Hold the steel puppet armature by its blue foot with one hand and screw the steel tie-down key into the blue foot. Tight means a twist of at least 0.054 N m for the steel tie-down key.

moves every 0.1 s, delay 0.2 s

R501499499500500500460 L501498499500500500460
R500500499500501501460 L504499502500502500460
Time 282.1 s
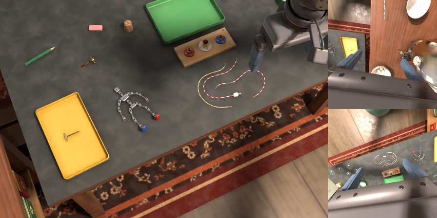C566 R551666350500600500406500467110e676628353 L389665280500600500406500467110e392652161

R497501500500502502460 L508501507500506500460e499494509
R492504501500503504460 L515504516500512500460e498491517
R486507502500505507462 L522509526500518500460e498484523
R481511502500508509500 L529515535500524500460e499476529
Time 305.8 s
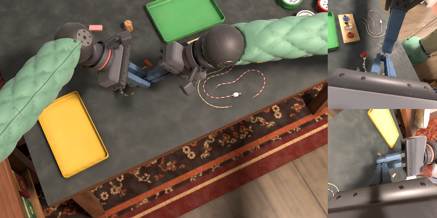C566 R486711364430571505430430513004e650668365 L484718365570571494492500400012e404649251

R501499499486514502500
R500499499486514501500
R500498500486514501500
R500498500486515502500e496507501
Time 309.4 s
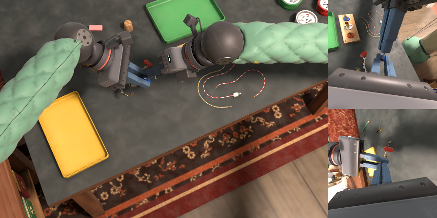C566 R486711365430571505568566532004e649690364 L484718365570571494492500400012e404650251

R502499499492509501500
R503496500
hold
hold
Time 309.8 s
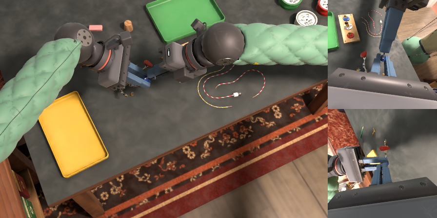C566 R486711365430571506571569511004e649692363 L484718365570571494492500400012e404649251

R502497499
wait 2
R501498499
R501498499500500500531
hold
R501498500
hold
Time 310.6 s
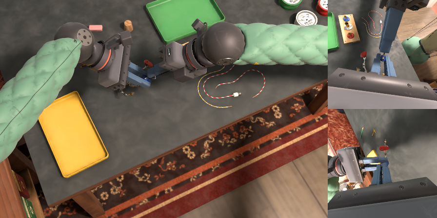C566 R486710365430571506571569510007e649692364 L484718365571571494492500400012e404649251

R501499499
R501499497
R501499496
hold
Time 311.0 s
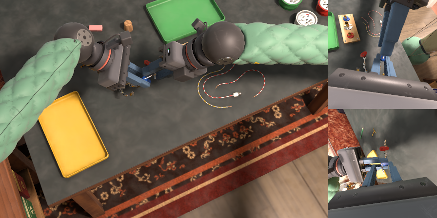C566 R486710365430571506571570510035e649692363 L484718365571571494492500400012e404649251

hold
hold
R502498499516483499500
R502498499533467498500
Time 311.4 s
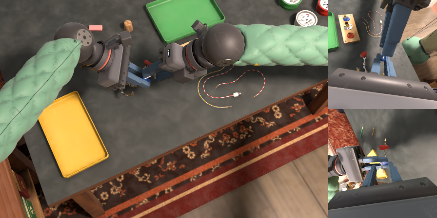C566 R486711365430571506571569510035e649692363 L484718365571571494492500400012e404649251

R501498499540460497500e500482503
R501499499541459496500
R501498500541459497500
R501497500540459497500
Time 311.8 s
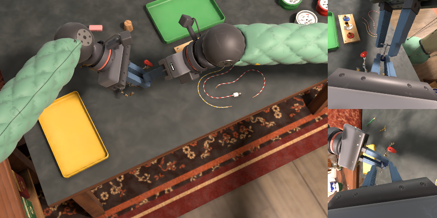C566 R486711365430571506551544574035e650684364 L484718365570571494492500400012e404650251

R502498499541458497500e498484501
R501498499541459497500
R501498499541459497500
R501499499541459496500
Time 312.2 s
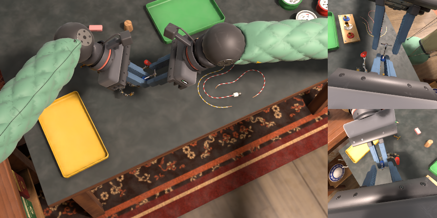C566 R486710365429571506497488599035e651677365 L484718365571571494492500400012e404649251

R501498499541458496500
R501498499541459497465e497488501
R501498499541459497500
R502498499538462497500
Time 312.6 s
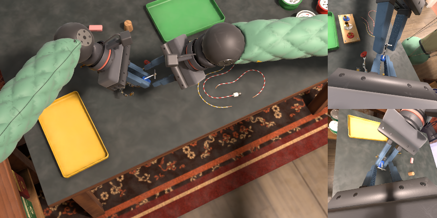C566 R486711365430571506445441559031e651671365 L484718365571571494492500400012e404649251

R501499499524476498500
R501499499509490499500
hold
R501499499500500500500
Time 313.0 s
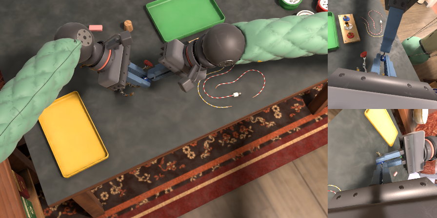C566 R486710365430571506430429511004e651667365 L484718365570571494492500400012e404649251

hold
hold
R501498499483517501500
R501498499467533503500e496514501
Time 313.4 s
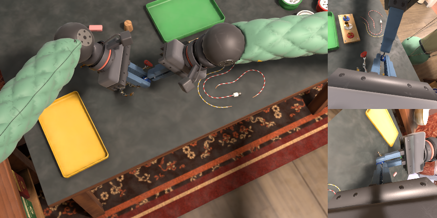C566 R486710365430571506430429510004e651667365 L484718365570571494492500400012e404649251

R501499500460541504500
R501498499460540504500
R501499499460540504500
R501498499460540504500e497517500
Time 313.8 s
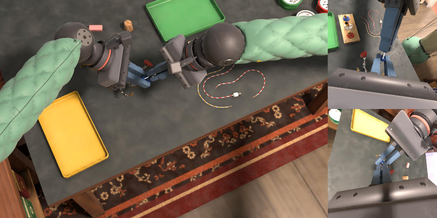C566 R486711365430571506456451575004e651673365 L484718365570571494492500400012e404649251

R501498499460541503500
R501498499460540503500
R501498500460540504500
R501499500459541504500
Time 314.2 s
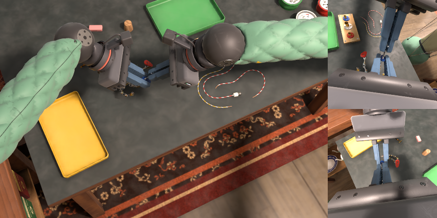C566 R486710365430571506504496600004e651677365 L484718365570571494492500400012e404650251

R501498500460541503500
R501498499459542503500
R501499499461541504500e495521497
R501499499463538504531
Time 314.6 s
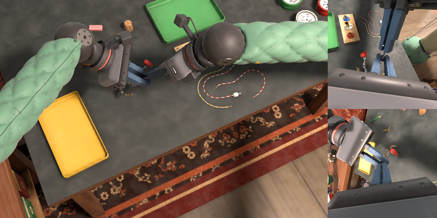C566 R486710365430571505560555558004e650687364 L484718365570571494492500400012e404650251

R501498500475525502500
hold
hold
hold
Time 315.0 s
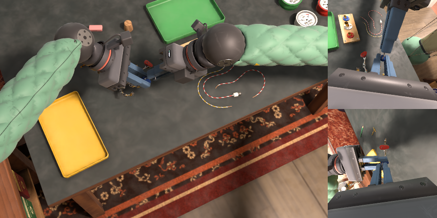C566 R486711365430571506571569510029e649692363 L484718365570571494492500400012e404649251

hold
R502498499503498500500
R501498499516484499500
R501498499531469498500e500488502
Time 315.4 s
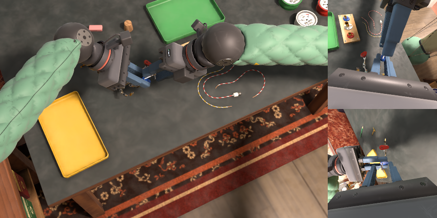C566 R486711365430571506571569512035e649692363 L484718365571571494492500400012e404649251

R501498499539461497500
R502498499541459497500
R501498499540459497500e499484502
R501498500541459497500
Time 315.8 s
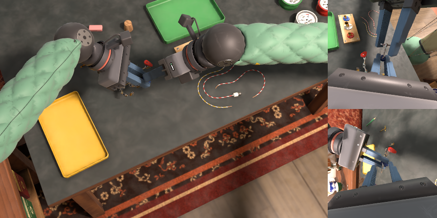C566 R486711364430571506550544574035e650685364 L484718365571571494492500400012e404649251

R501499499541459497500
R501499499540459496500
R501498499540460496500e496485501
R501498499541459497500
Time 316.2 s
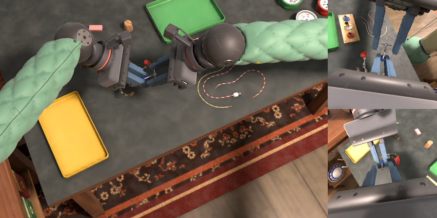C566 R486711365430571506496488599035e651678365 L484718365571571494492500400012e404650251

R501497499541459497500
R502499499540460497465
R501498499540459497500
R501499500538461497500e496489500 Le503504508
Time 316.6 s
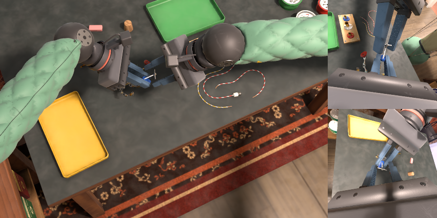C566 R486710365430571506445440559035e651671365 L484718365571571494492500400012e404650251

R501498500525475498500
R501498499509491499500
hold
hold
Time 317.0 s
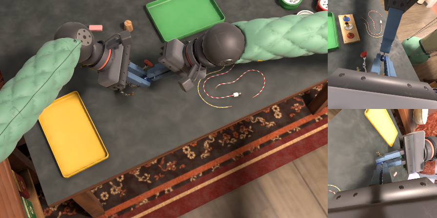C566 R486711365430571506430429510004e651667365 L484718365571571494492500400012e404649251

hold
hold
R502498499484516501500
R502498499467533503500
R501498499460540504500
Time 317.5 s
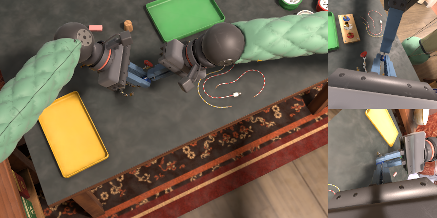C566 R486711365430571506432431523004e651668365 L484718365571571494492500400012e404649251

R501498499460540504500e497519500
R501498499460540503500
R501498499459541503500
R501499499460541504500e496520500
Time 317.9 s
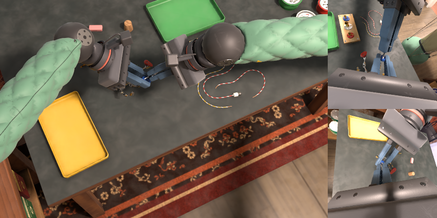C566 R486711365430571505468462587004e651674365 L484718365570571494492500400012e404649251

R501498499459542504500
R501498499459542504500
R501496500460541504500
R501498499459541504500
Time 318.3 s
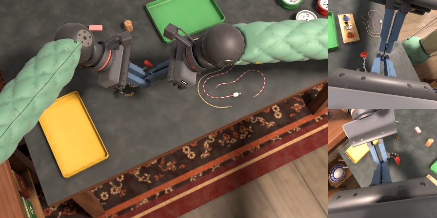C566 R486711365430571506526518595004e650681365 L484718365570571494492500400012e404650251

R501499499459541503500e495519498
R501498500460541503500
R501498500463538503531
R502500499476524502500
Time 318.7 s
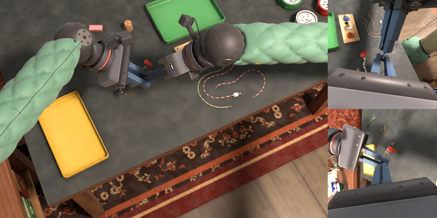C566 R486710365430571505564559549004e650687364 L484718365571571494492500400012e404650251

R501498500490510501500
hold
R501498499503497500500
R502499499517483499500
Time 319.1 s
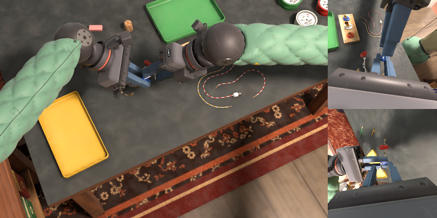C566 R486711365430571505571569510035e649691364 L484718365571571494492500400012e404650251

R501498499532468498500e500487502
R501498499539461497500
R501498499541459497500
R501499499541459497500
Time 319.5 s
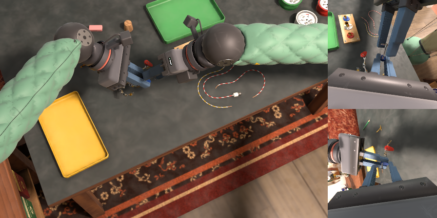C566 R486711365430571506560555559035e650686364 L484718365571571494492500400012e404650251

R501498500540460497500e499486501
R502498500540459497500
R502498499541458497500
R501499499540460497500e498487501
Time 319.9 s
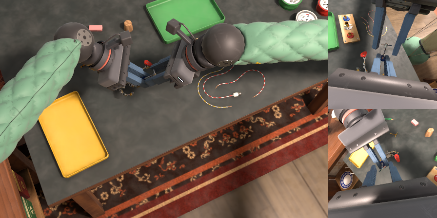C566 R486710365430571506511503599035e651679365 L484718365571571494492500400012e404649251

R500498499541459497500
R501498499541459497500
R501498499541459496465
R502498499540460496500
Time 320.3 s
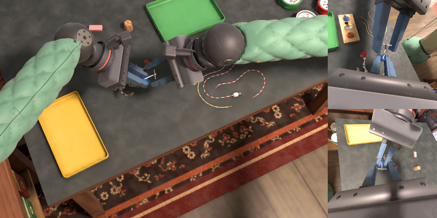C566 R486711365429571506455449574035e651672365 L484718365571571494492500400012e404650251

R501498499537462497500e496489500 Le503503507
R501499499524475498500
hold
hold
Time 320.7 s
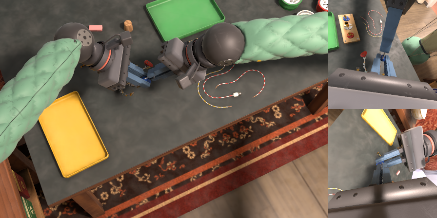C566 R486710365430571505430430513004e651666365 L484718365570571495492500400012e404649251

hold
hold
hold
R501499499484516502500
R501499499468533503500
